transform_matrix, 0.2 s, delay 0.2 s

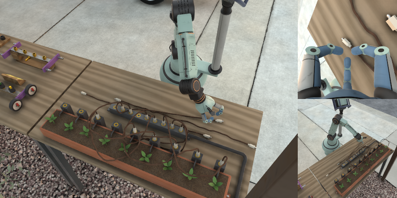R 314 312 895, -18 54 -82, 25 -78 -57, 22, tips 0 -19 132, 16 10 133, -17 10 133. Base. Camera 1097 352 1908, -57 -30 -77, -43 90 -3
matrix: 0.952 0.249 -0.176 0.314 0.305 -0.782 0.543 0.312 -0.003 -0.571 -0.821 0.895; gripper: 0.022; thumb: 0.000 -0.019 0.132; index: 0.016 0.010 0.133; middle: -0.017 0.010 0.133
base: 0.000 0.000 0.000

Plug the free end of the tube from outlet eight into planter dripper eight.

matrix: 0.945 0.268 -0.188 0.310 0.327 -0.776 0.539 0.328 -0.002 -0.571 -0.821 0.873; index: 0.017 0.009 0.132; middle: -0.017 0.009 0.132
